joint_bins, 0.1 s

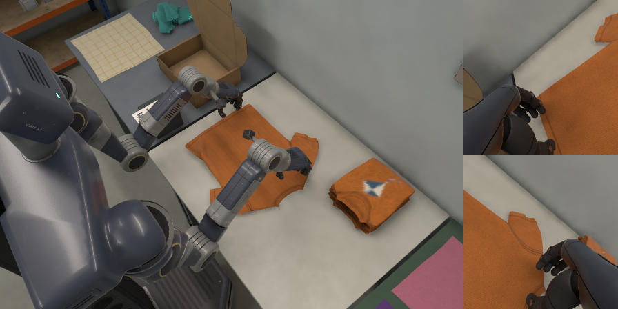R joints -25 23 16 94 -11 -82 7, 534 -113 65, -4 0 -100, 100 0 -4, 42, tips 15 19 124, 21 74 126, 4 78 125, -12 79 122, -28 76 109. L joints 7 22 -7 93 2 -80 0, 545 205 57, -4 1 -100, -100 0 4, 43, tips 15 -19 124, 21 -76 126, 4 -78 125, -13 -76 121, -28 -78 109. Torso joints 568. Base. Camera 117 -515 1046, 27 48 -83, 80 -60 -8

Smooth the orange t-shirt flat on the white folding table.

128 133 127 123 127 129 128 97 128 128 128 128 126 128 128 128 128 128 128 128 128 128 128 128 130 128 126 129 128 128 70 128 127 128 128 128 128 128 129 128 128 128 128 128 128 128 128 128 128 128
